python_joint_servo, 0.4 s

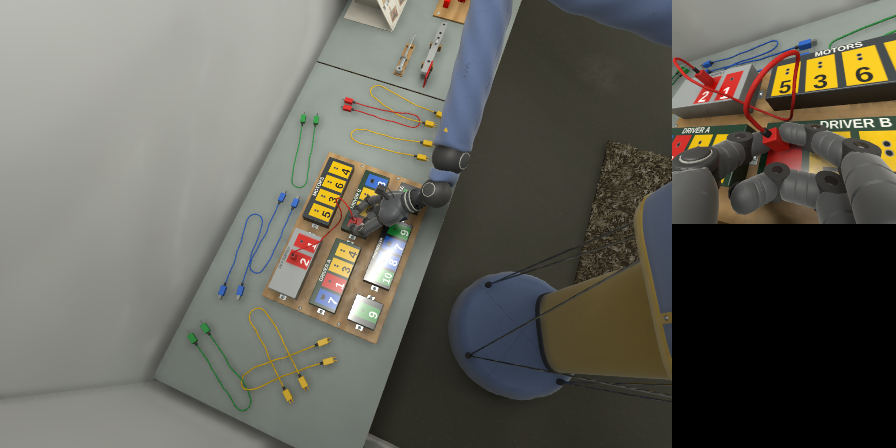R joints 70 51 -128 114 21 -56 -148, 717 -246 903, 76 7 -64, -24 -89 -39, 0, tips 0 -23 174, 15 4 167, -15 -26 118. Torso joints 940. Base. Camera 703 134 2005, 6 -32 -95, -100 -4 -5
arm.servo_j([1.223, 0.892, -2.226, 1.997, 0.364, -0.972, -2.590])
arm.gripper.move(0.000)
arm.move_thumb(0.000, -0.023, 0.174)
arm.move_index(0.015, 0.004, 0.167)
arm.move_middle(-0.015, -0.026, 0.118)
torso.move(0.940)
base.move(0.000, 0.000, 0.000)

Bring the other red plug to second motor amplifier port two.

arm.servo_j([1.222, 0.893, -2.225, 1.999, 0.349, -0.975, -2.584])
arm.move_thumb(0.000, -0.003, 0.166)
arm.move_index(0.015, -0.016, 0.156)
arm.move_middle(-0.015, -0.025, 0.118)
torso.move(0.938)
